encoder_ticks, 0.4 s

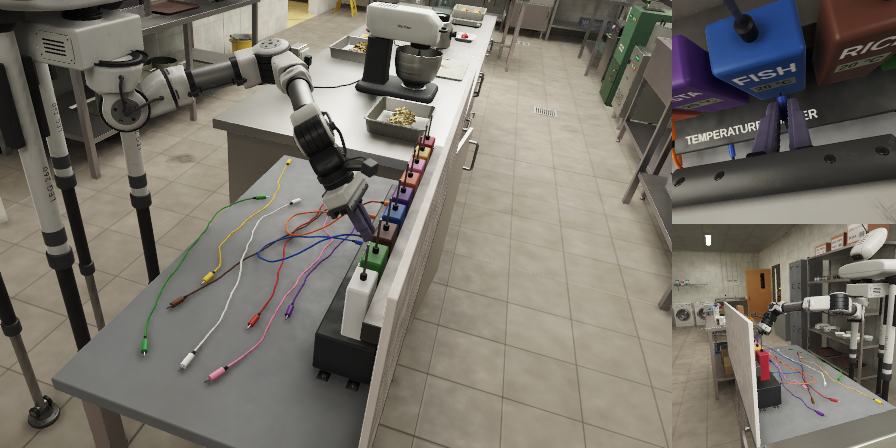R joints -45 105 94 105 110 67 -67, 854 -70 168, 58 0 -81, -2 -100 -2, 10. Torso joints 668. Base. Camera 1002 -885 717, -22 81 -55, 95 31 9
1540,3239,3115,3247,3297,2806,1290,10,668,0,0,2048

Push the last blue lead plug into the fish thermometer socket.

1552,3234,3120,3220,3297,2800,1303,0,668,0,0,2048
